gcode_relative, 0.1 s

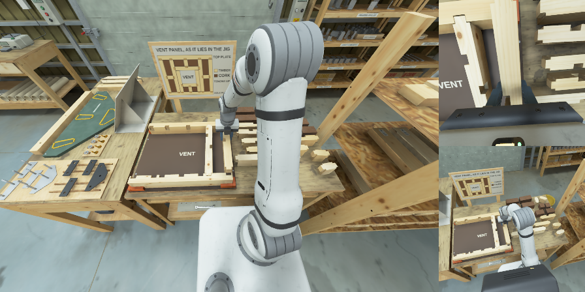R 517 91 124, 5 0 -100, -1 -100 0, 37. Base. Head -2 52. Camera -1 147 718, 62 -2 -79, -4 -100 0

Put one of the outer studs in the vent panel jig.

G91 G1 X0.2 Y-0.4 Z-3.2 A0.0 B0.0 C0.0 S25.6
